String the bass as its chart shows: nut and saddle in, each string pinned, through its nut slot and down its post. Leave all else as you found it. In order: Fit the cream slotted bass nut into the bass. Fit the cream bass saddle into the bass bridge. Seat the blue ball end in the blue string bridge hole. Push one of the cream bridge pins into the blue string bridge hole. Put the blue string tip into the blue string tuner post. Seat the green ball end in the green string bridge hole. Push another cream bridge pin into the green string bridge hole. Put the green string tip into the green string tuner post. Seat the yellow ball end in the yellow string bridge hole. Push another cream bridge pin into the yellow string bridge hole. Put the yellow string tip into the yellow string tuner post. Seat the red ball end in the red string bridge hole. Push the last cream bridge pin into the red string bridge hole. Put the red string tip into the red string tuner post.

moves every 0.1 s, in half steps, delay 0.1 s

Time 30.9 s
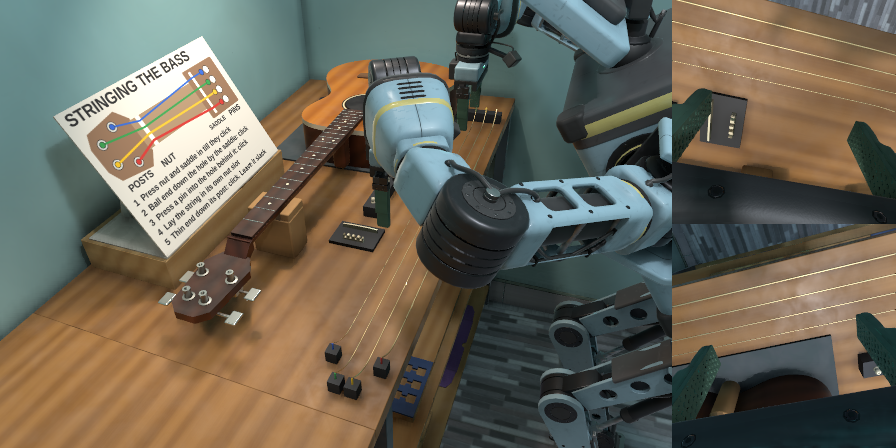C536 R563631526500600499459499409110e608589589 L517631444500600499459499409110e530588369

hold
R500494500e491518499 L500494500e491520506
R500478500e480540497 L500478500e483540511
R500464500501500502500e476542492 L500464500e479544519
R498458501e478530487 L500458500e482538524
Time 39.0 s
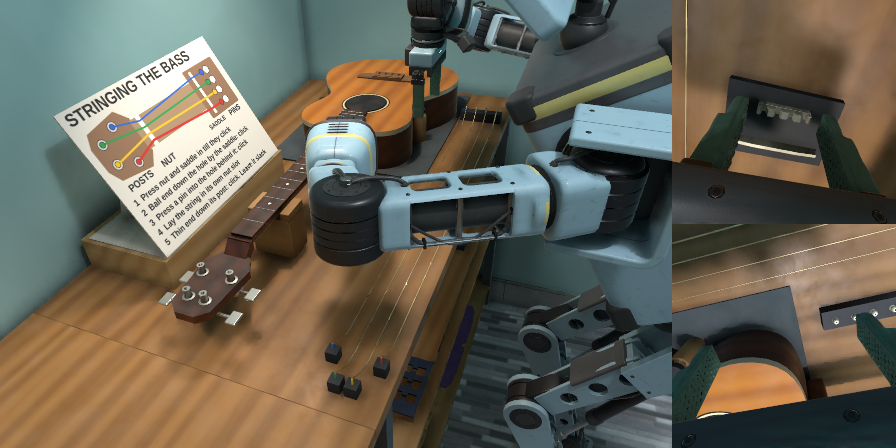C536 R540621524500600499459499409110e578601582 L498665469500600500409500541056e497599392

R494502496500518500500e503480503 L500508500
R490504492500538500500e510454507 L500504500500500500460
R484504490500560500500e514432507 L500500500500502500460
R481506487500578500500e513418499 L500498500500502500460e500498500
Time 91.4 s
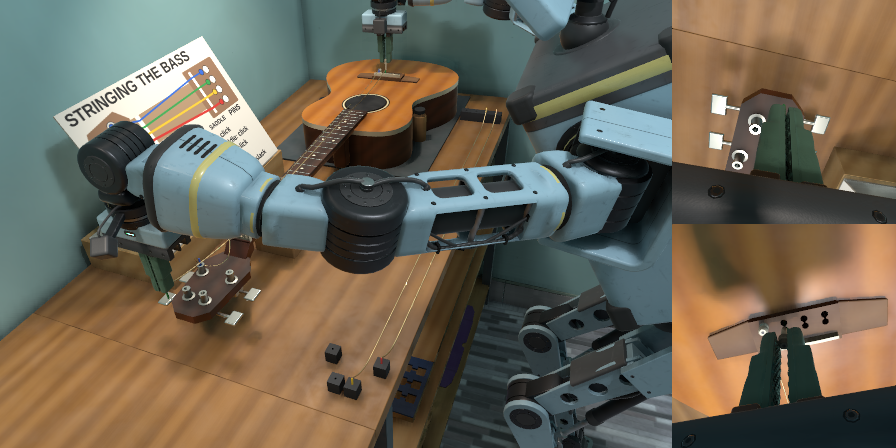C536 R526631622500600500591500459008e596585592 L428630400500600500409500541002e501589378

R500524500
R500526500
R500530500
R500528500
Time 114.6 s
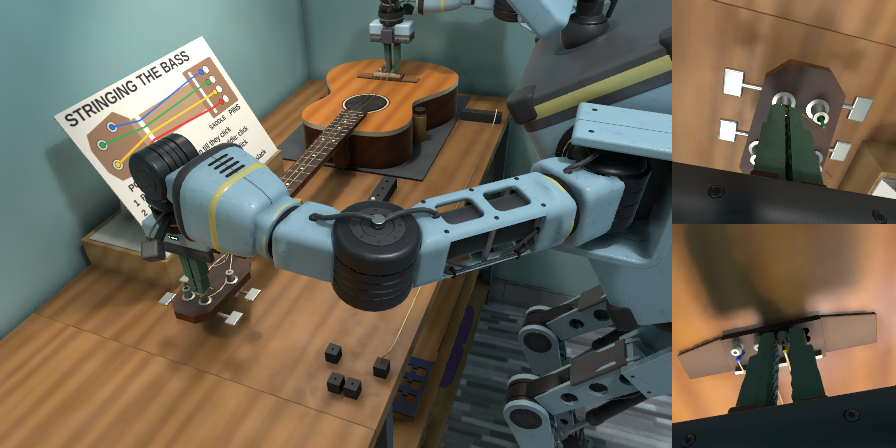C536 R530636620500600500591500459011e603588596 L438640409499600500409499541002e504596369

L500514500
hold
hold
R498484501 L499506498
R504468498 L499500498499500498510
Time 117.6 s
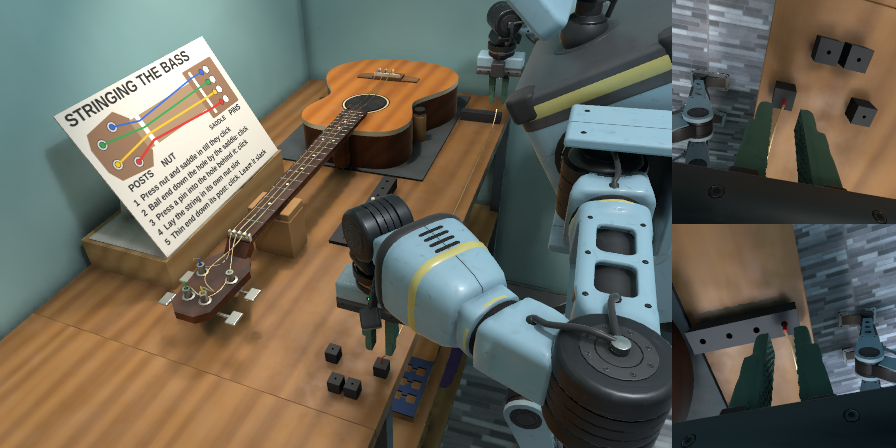C536 R597653593502600505591500459018e673604590 L506655387499600498409500541020e551599325

R500518500500500500497 L500518500
R500524500 L500526500
R500526500 L500528500
R500522500 L500524500
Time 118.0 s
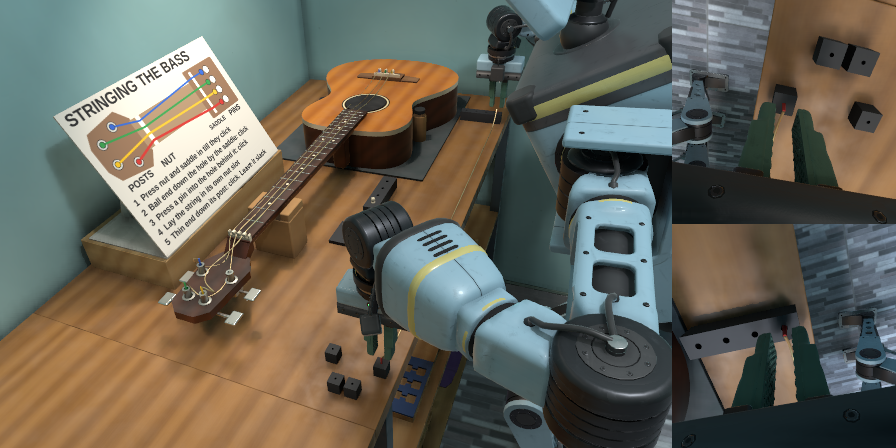C536 R597657593502600505591500459015e673604590 L506658387499600498409500541016e551599325

R500514500 L500518500
R500508500
L500502500
hold
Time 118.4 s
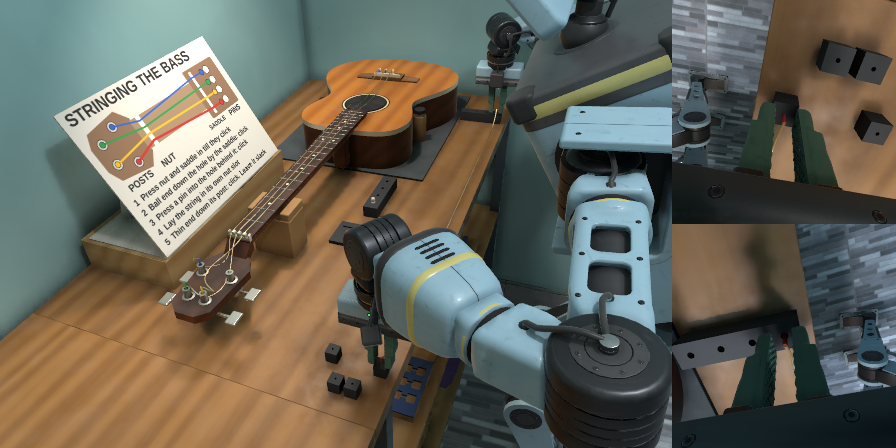C536 R597660594502600505591500459015e673604590 L506662387499600498409500541016e550599325

R502500499500500500485 L500500500500500500484
hold
R500500500
hold
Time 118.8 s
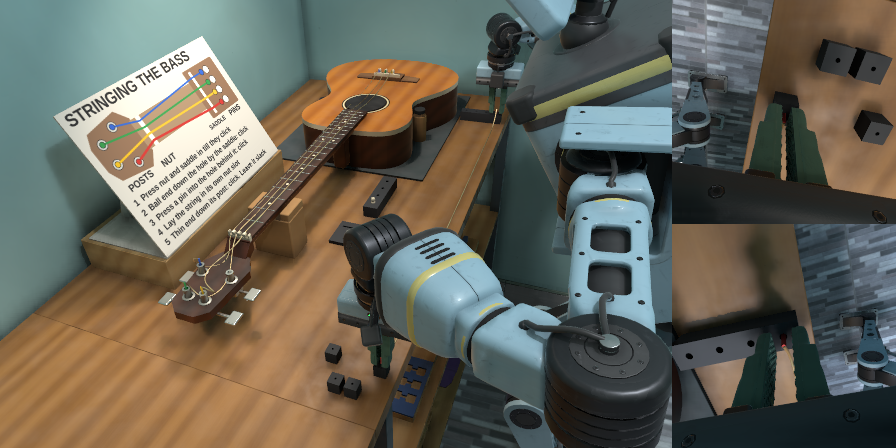C536 R597660593502600505591500459015e674604590 L506662387499600498409500541002e550599325

hold
hold
hold
hold
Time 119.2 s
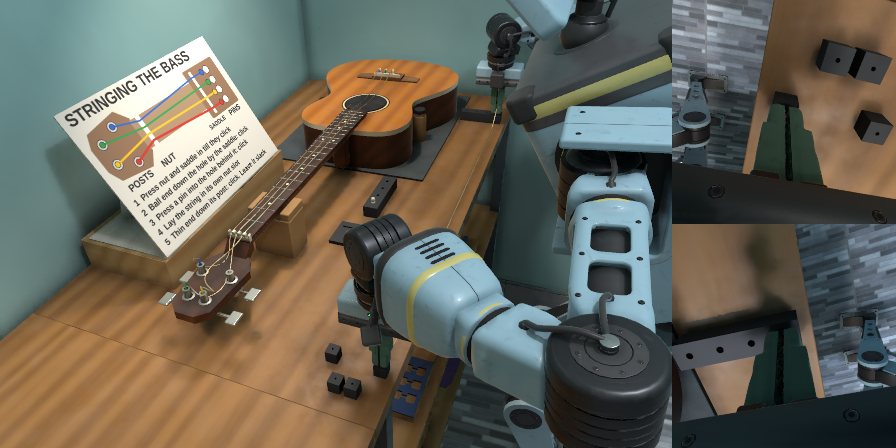C536 R597660593502600505591500459003e674604590 L506662387499600498409500541002e550599325

R500498500 L500498500
R500488500 L500488500
R500476500 L500474500
R500462500 L500458500
R500448500 L502446499
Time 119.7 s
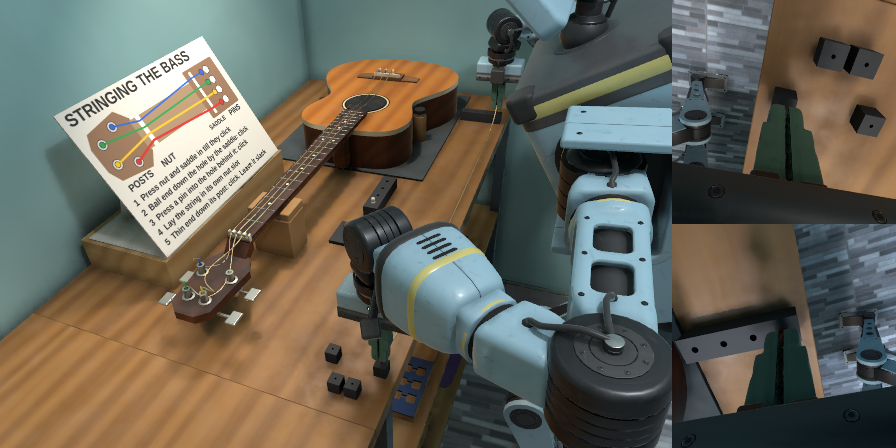C536 R597655593502600505591500459003e674604590 L506657387499600499409500541002e551599325

R498434501 L502430499
R499422503e484500508 L500418500
R495414504 L495410503
R489412505 L485408507
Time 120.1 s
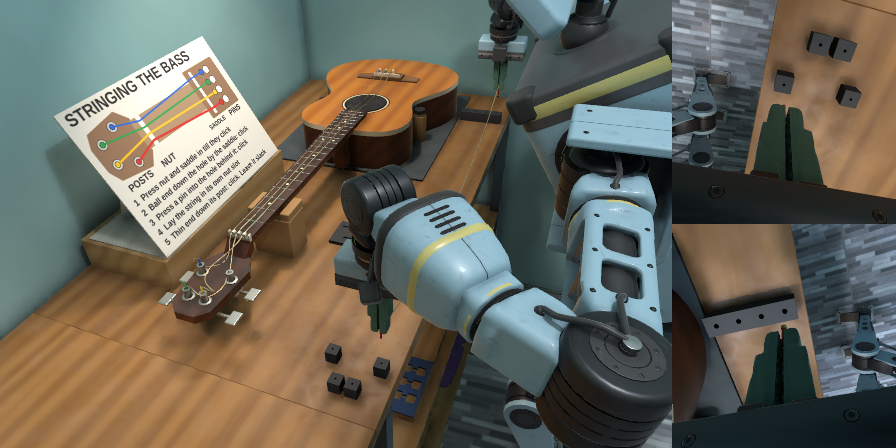C536 R597641594502600505591500459003e672604591 L506642387499600499409500541002e551598325

R472418511497500499500 L466416511
R451428518 L447430518
R433448526498500501500 L428450524502500499500
R422466531 L416470528
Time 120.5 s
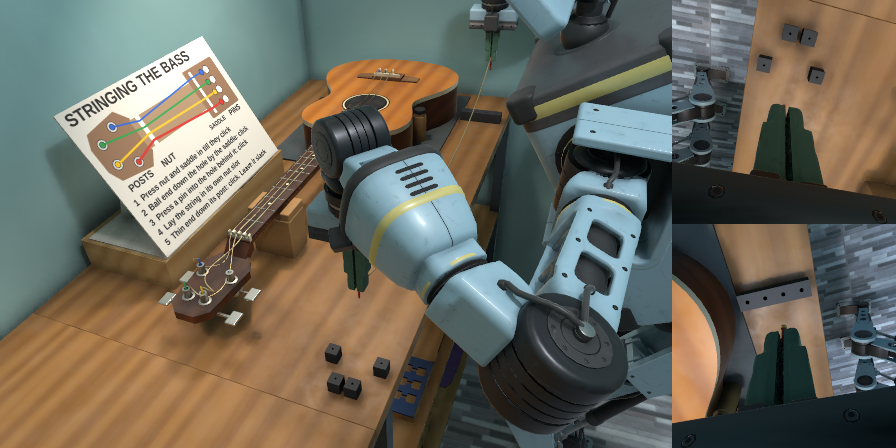C536 R587622597502600503591500459003e658596597 L494623391500600499409500541002e536596332

R416480532e458482515 L410484528e434486548
R414488533e424462513 L408488529
R412490534500500500500 L409488531
R412490534 L409492531
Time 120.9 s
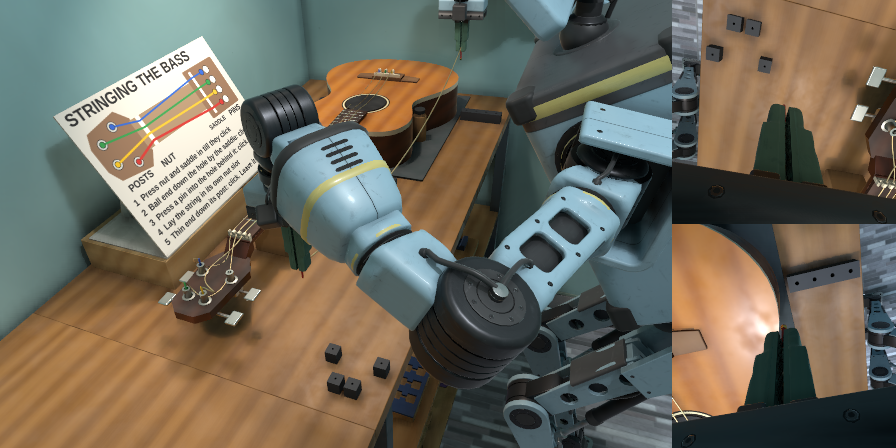C536 R570619603501600502591499460003e645590600 L477620397500600499409500541002e525594340

R413492536 L406492530
R413490536499500503500 L406492530501500502500
R414492533 L408492529
R414496533 L410494528e461472573
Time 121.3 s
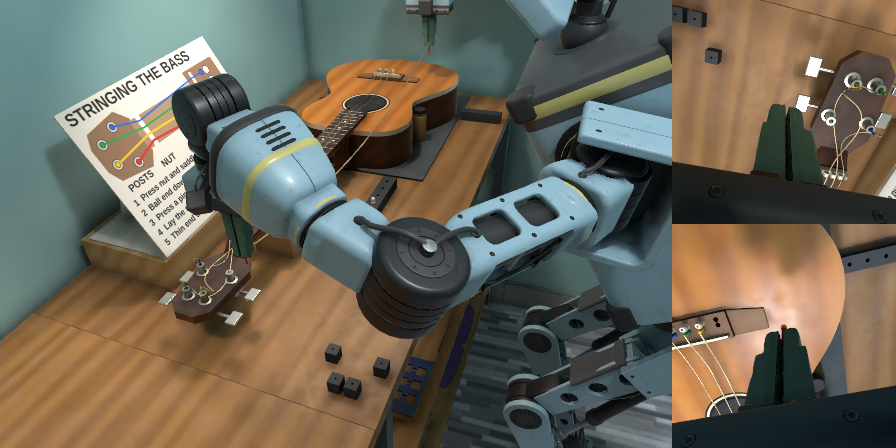C536 R548616611501600500591500460003e622583599 L454618404501600500409501541002e510591359

R422512531500500500500 L415508526e465472571
R436530527 L424526522
R460544518501500502500 L449544514501500502500
R482548508 L475552507
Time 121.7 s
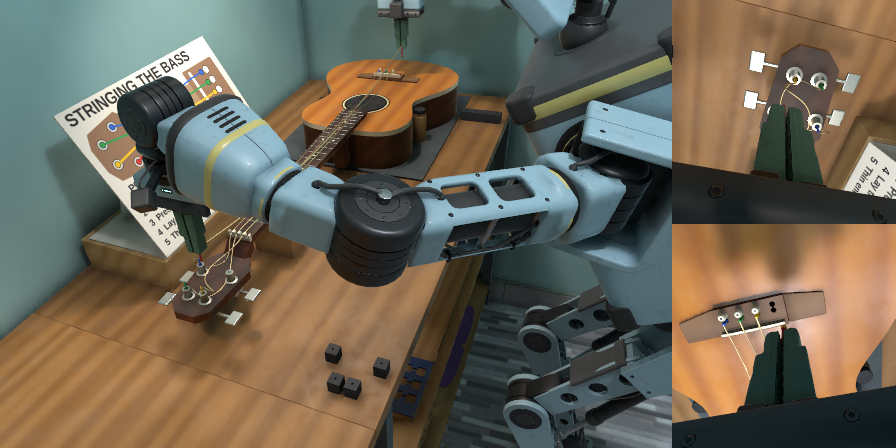C536 R535620616501600500591499460003e608583596 L439621409501600500409501541002e504587370

R495542504 L491544500
R501532502 L497532499
L499518498
R500506500 L500506500
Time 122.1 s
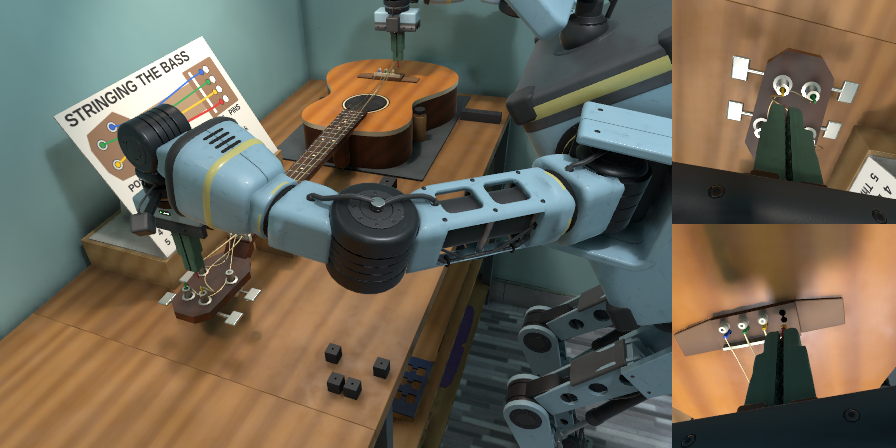C536 R533629617500600500591500460003e607586597 L437630409500600500409500541002e503592372

hold
hold
hold
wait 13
R501510502
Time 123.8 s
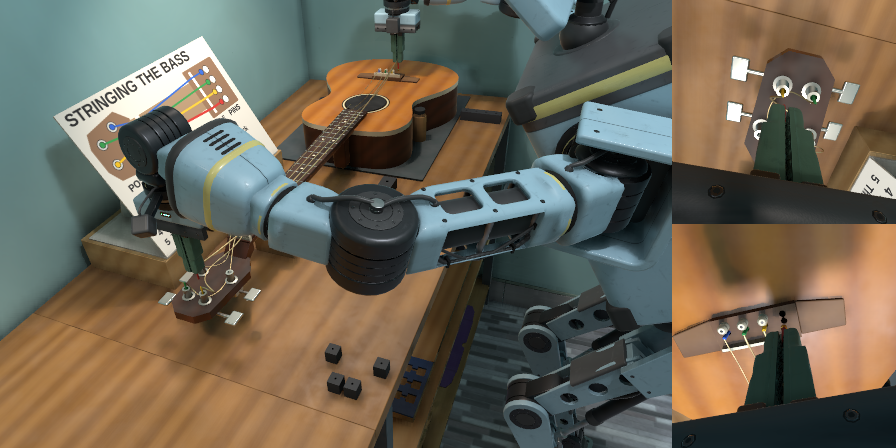C536 R533629617500600500591500460003e607586597 L437630409500600500409500541002e503592372

R501520502
R501524502e501502502
R500522500
R502522499
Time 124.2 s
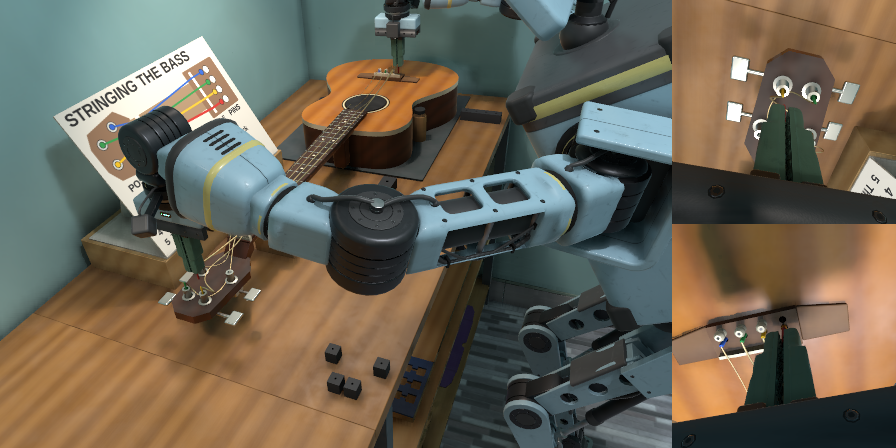C536 R533632617500600500591500460003e608587597 L437630409500600500409500541002e503591372

R500528500
R500530500
R500526500
R501522502
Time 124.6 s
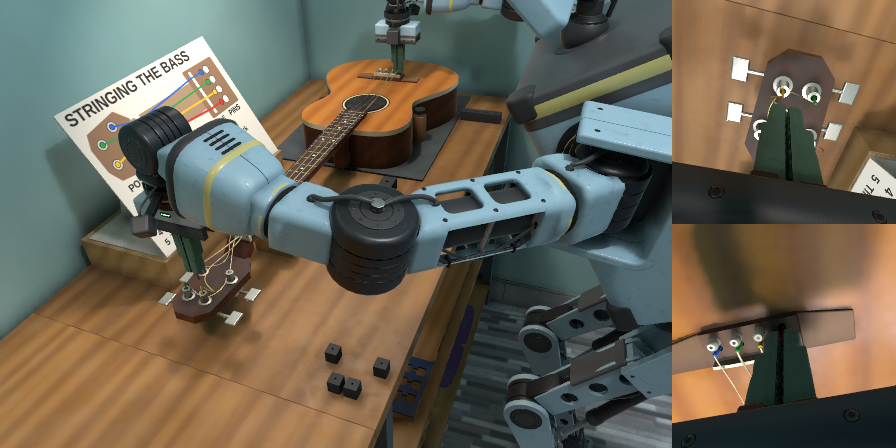C536 R533637617500600501591501460003e609589598 L438630409500600500409500541002e503591372

hold
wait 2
R501506502
R501500502499500498510
R500498500499500498507
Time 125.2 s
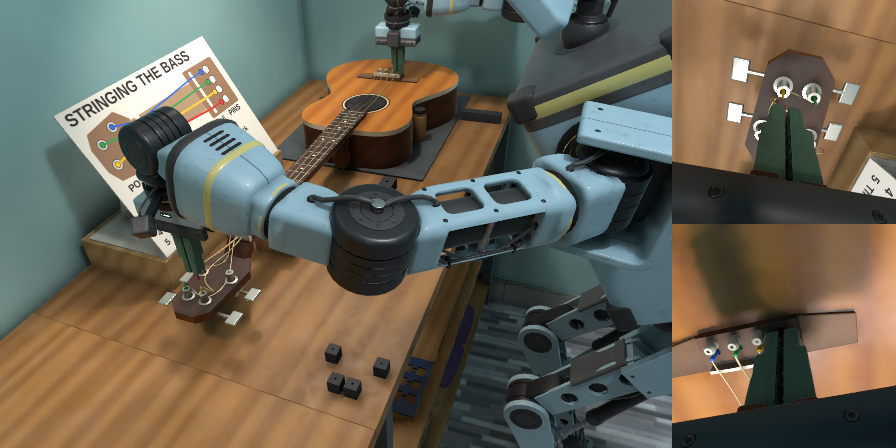C536 R533638617500600500591500460003e608589598 L437630409500600500409500541002e503591372

R500498500
hold
R500496500
R500484500
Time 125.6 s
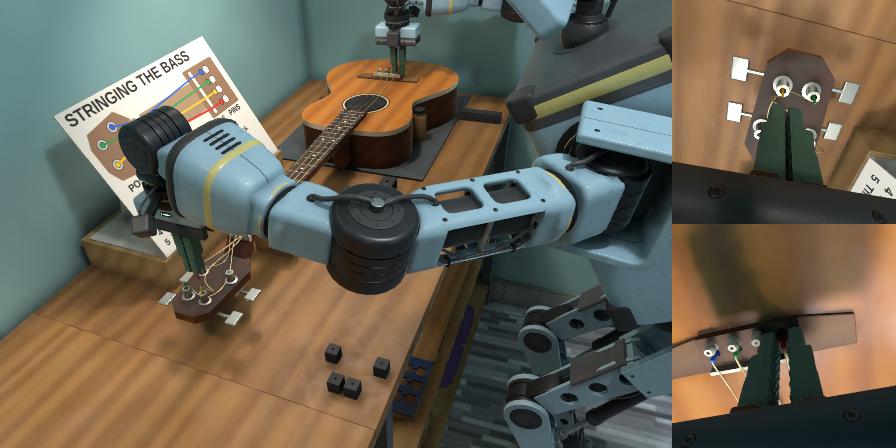C536 R534637617501600500591500459009e608589598 L437630409500600500409500541002e503591372

R498470496
R494464477
R489468452
R484482428
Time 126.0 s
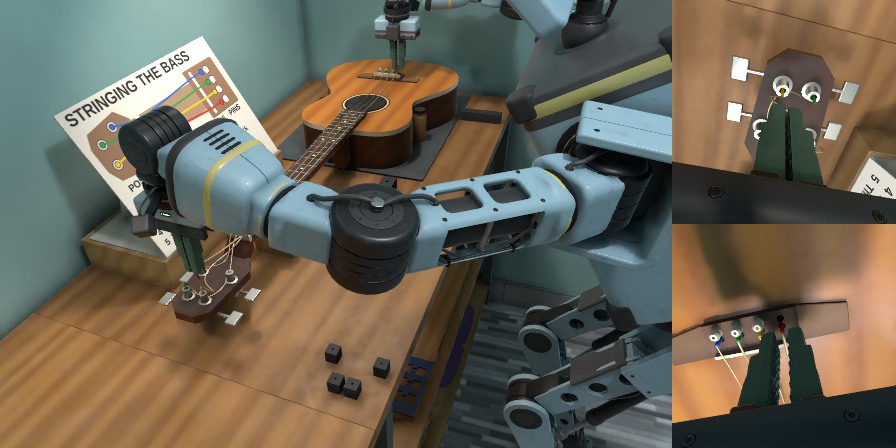C536 R533631613500600500591500460009e608587597 L437630409500600500409500541002e503591372

R480494408500500500513
R478500400e489492494
R478502400e481488491
R478502400
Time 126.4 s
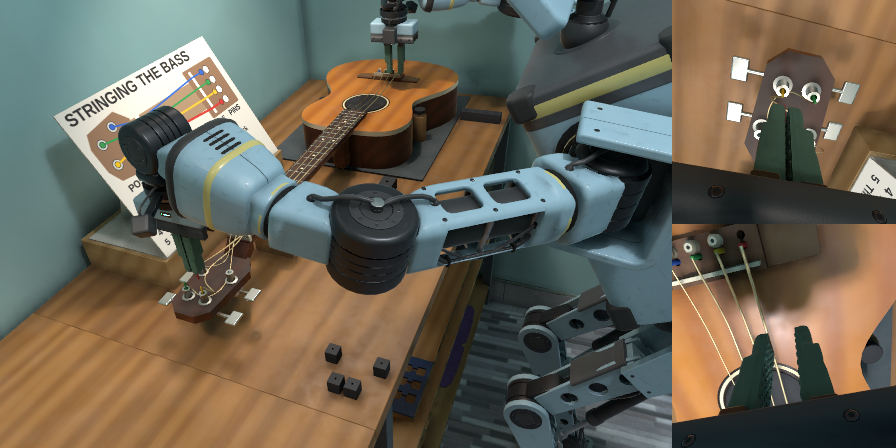C536 R529630593500600500591500460022e605585596 L437630409500600500409500541002e503591372

R478504400498500501500
R477502398
R477502398
R478502400
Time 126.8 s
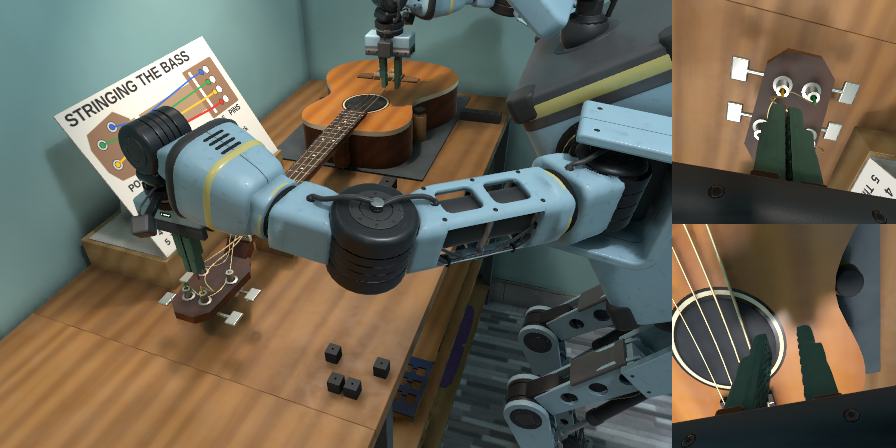C536 R525630573500600500591500460022e599584593 L437630409500600500409500541002e503591372

R478502400500500500500e452486472
R478500400e450486468
R476500401e446490463
R476502401e443490458
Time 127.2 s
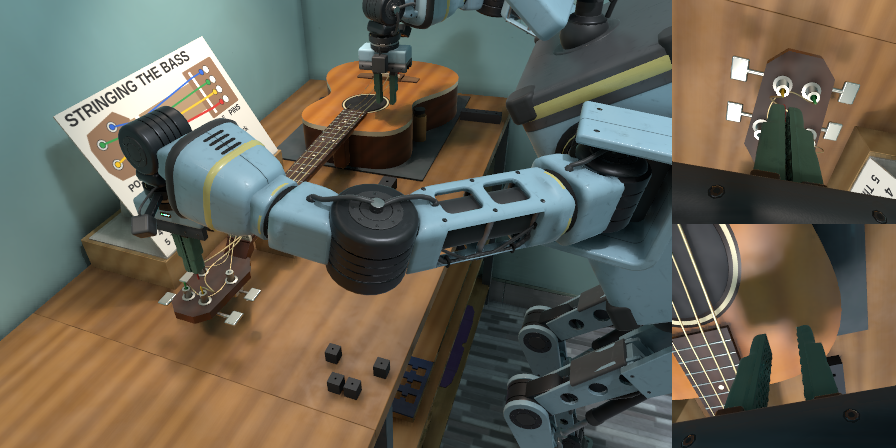C536 R520631551500600500591500459022e588582587 L437630409500600500409500541002e503592372

R477502398
R478502400
R478500400
R478502400
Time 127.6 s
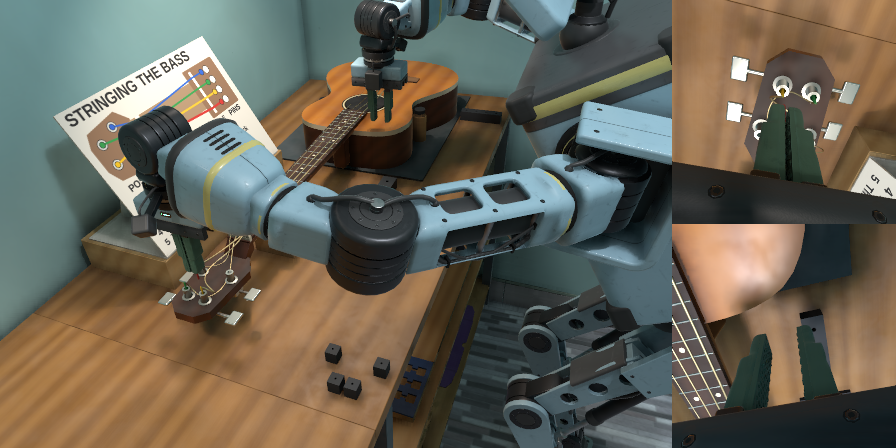C536 R515631525500600500591500459022e572579573 L437630409500600500409500541002e503592372

R476504401
R476506401
R478516404
R484546428
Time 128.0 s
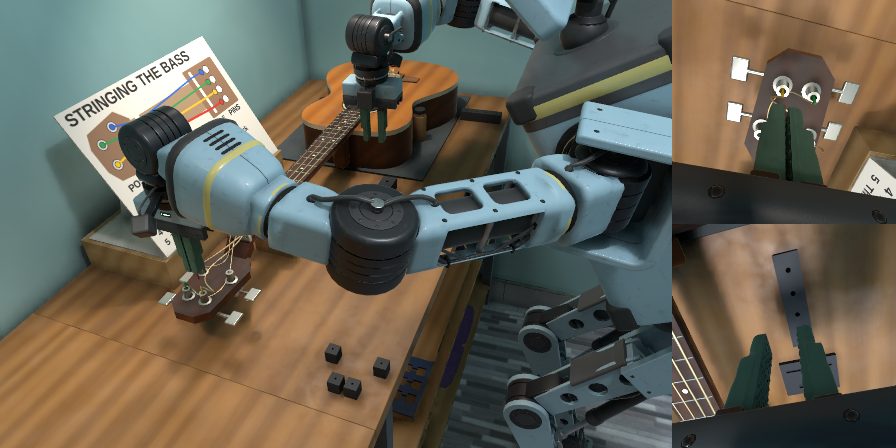C536 R510632506501600500591500459022e564579562 L437630409500600500409500541002e503592372

R491572456
R495578480
R500570496e492530497
R501554502e500520504
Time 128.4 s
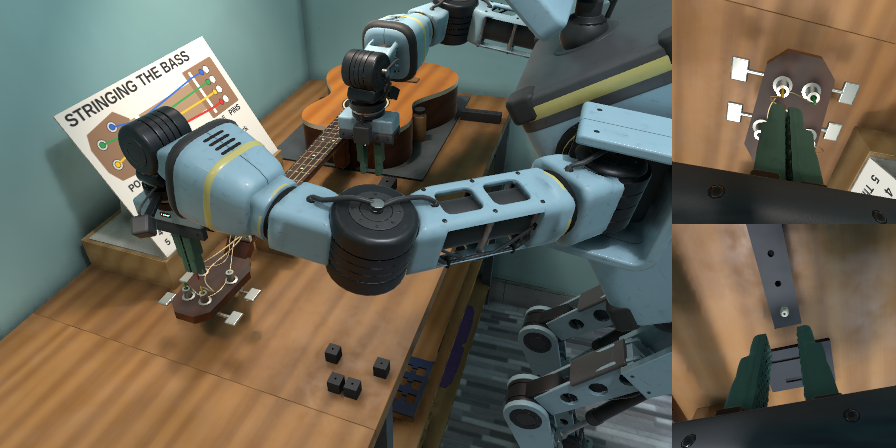C536 R508645494501600500591499459022e557586554 L437630409500600500409500541002e503592372

R500536500
R500516500
hold
R498498501
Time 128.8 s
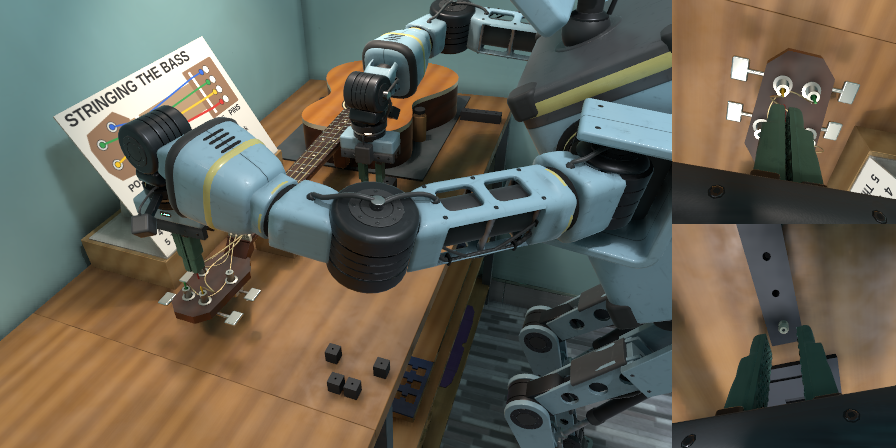C536 R508654494501600500591499460022e557589554 L437630409500600500409500541002e503591372

R500500500
hold
hold
R500514500500502500496
R500528500
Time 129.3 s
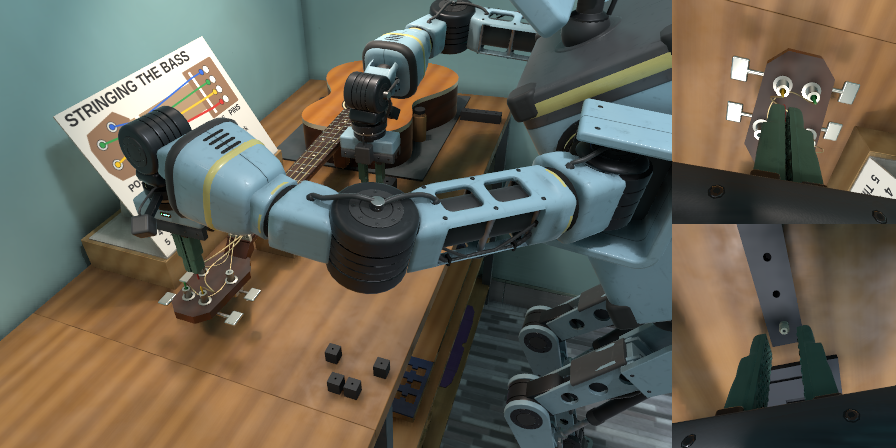C536 R508654494500600500591500459022e557590554 L437630409500600500409500541002e503591372

R500530500500500500500
R500524500
R500514500
hold
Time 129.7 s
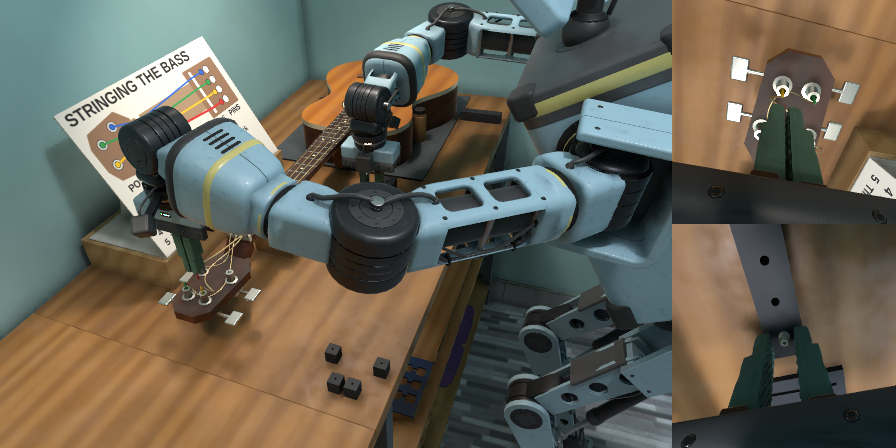C536 R508660494500600500591500459018e557593554 L437630409500600500409500541002e503591372

hold
R502500499500500500482
hold
R500500500
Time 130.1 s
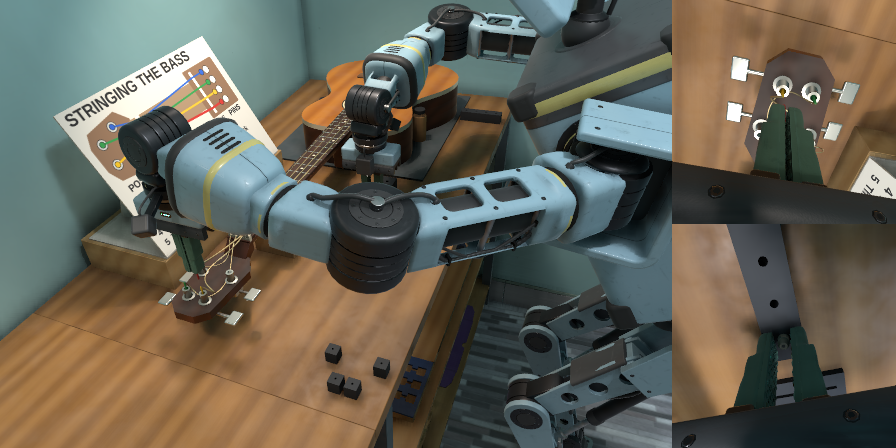C536 R508660494500600500591500459009e557593554 L437630409500600500409500541002e503591372

hold
R500498500
R500486500
R500468500
R498448501
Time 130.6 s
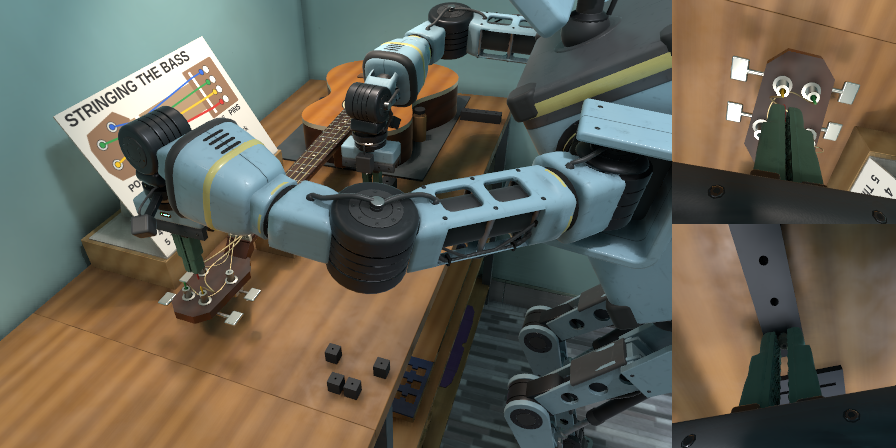C536 R508657494500600500591500459008e557591554 L437630409500600500409500541002e503591372

R498432501
R500416500
R501404502
R503404516
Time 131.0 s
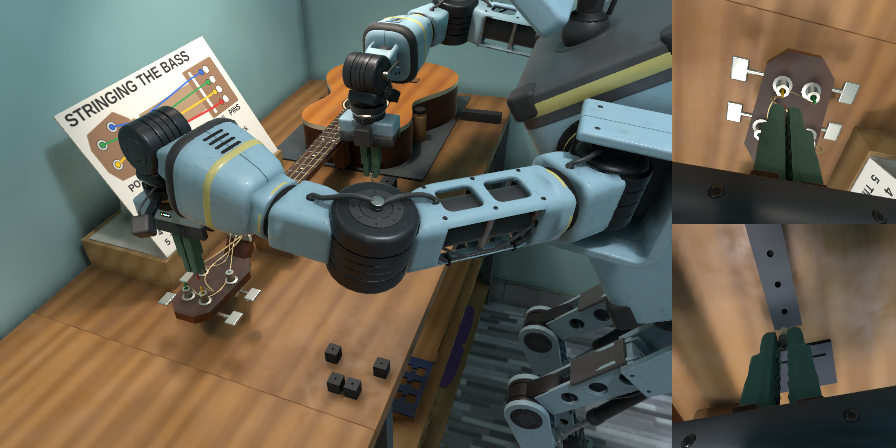C536 R508641494500600500591500459008e558585554 L437630409500600500409500541002e503591372

R506414537
R514444568
R520474592
R523492604
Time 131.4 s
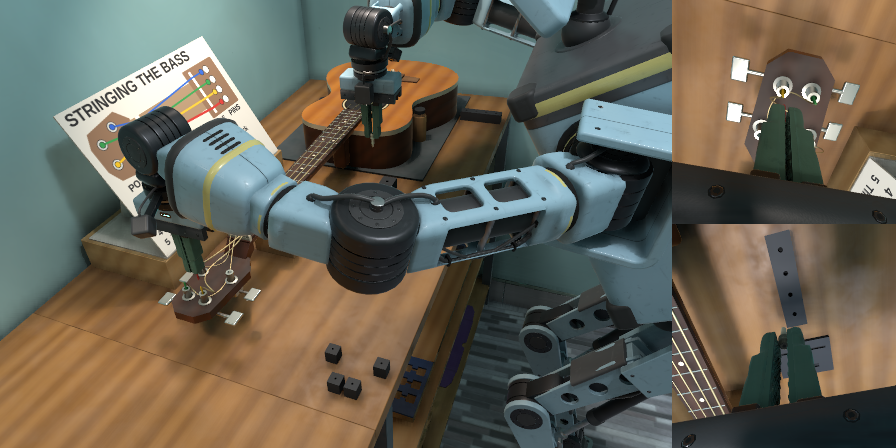C536 R510626506500600500591500459008e563576560 L437630409500600500409500541002e503591372

R523498604
R523500604
R523498604
R523498604
